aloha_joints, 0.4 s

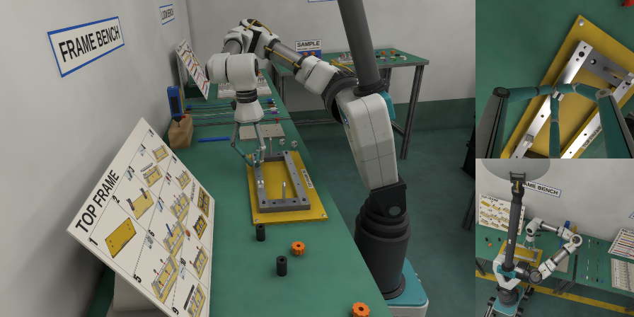R joints 139 33 -103 122 -63 82 77, 402 -36 33, -6 -1 -100, -99 -11 6, 8, tips 0 -10 198, 9 5 199, -9 5 199. Torso joints 129. Base. Camera 344 847 510, 11 -88 -46, -99 -9 -7
[2.422, 0.579, -1.796, 2.126, -1.108, 1.430, 1.345, 0.05, 0.000, -0.010, 0.198, 0.009, 0.005, 0.199, -0.009, 0.005, 0.199, 0.129, 0.000, 0.000, 0.000]

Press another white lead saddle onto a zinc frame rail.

[2.423, 0.577, -1.795, 2.127, -1.108, 1.429, 1.347, 0.16, 0.000, -0.021, 0.199, 0.018, 0.010, 0.199, -0.018, 0.011, 0.199, 0.129, 0.000, 0.000, 0.000]
